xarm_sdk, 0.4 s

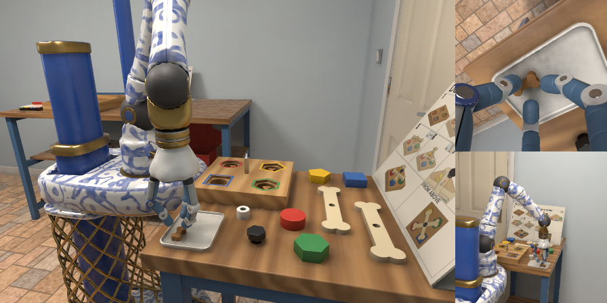R 291 -273 40, 0 0 -100, 87 49 0, 23, tips 0 -20 147, 17 10 147, -17 10 147. Base. Camera 524 -727 336, -26 91 -31, 96 27 -2
arm.set_servo_cartesian([291.4, -272.5, 40.4, 180.0, -0.3, 119.4])
arm.set_gripper_position(137)
arm.move_thumb(0.0, -19.7, 147.1)
arm.move_index(16.5, 9.8, 146.5)
arm.move_middle(-16.9, 9.6, 146.7)
base.move(0.0, 0.0, 0.0)

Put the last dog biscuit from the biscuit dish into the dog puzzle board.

arm.set_servo_cartesian([291.5, -272.6, 21.1, 179.9, -0.1, 119.4])
arm.set_gripper_position(136)
arm.move_thumb(0.0, -19.3, 146.7)
arm.move_index(16.5, 9.7, 146.6)
arm.move_middle(-17.0, 9.6, 146.7)
